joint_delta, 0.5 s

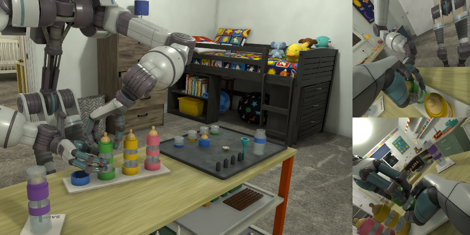R joints 37 55 -69 116 125 50 7, 590 -145 75, 64 72 -25, 75 -66 -1, 42, tips 21 26 153, 29 89 154, 6 90 154. L joints 93 16 -92 82 112 -74 -84, 591 -134 130, 0 0 -100, 80 60 0, 38, tips 22 -29 153, 29 -86 154, 5 -88 154. Torso joints 500. Base. Camera 1442 -705 509, -66 70 -27, 72 69 4

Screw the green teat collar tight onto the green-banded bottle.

R500500500498497498503485t502536489i499477494m500487496 L518411476405500302210485t500466489i499523493m501514496 B500500500
